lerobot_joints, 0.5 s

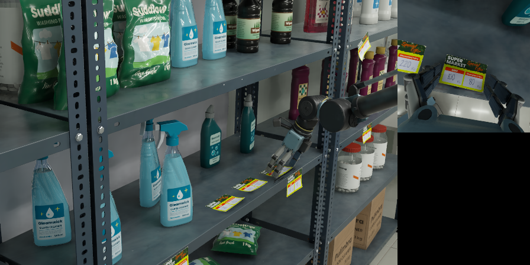R joints -32 2 118 5 65 -16, 768 338 871, 31 29 -91, 72 -70 2, 108. Camera -942 878 1571, 94 -14 -31, -14 -99 2
{"j1.pos": -31.6, "j2.pos": 2.0, "j3.pos": 118.3, "j4.pos": 4.9, "j5.pos": 64.9, "j6.pos": -15.8, "grip.pos": 90}

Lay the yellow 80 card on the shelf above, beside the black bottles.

{"j1.pos": -31.7, "j2.pos": 1.1, "j3.pos": 116.0, "j4.pos": 4.6, "j5.pos": 64.8, "j6.pos": -15.7, "grip.pos": 86}
